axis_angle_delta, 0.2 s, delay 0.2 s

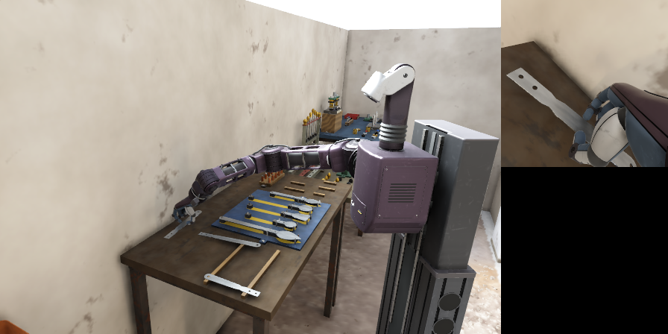R 651 -228 880, 0 0 -100, 91 -41 0, 10, tips 14 23 91, 15 53 92, 6 38 53, -8 36 47, -18 35 43. Base. Camera 452 850 1462, -3 -95 -32, -100 3 1

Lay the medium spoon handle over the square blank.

position: -4.7 -2.7 0.4; rotation: 0.02 0.03 1.00 16.2; gripper: 0.0; thumb: 0.0 0.3 -0.2; index: 0.1 -0.5 -0.2; middle: 0.0 0.0 0.0; ring: 0.0 0.0 0.0; little: 0.0 0.0 0.0
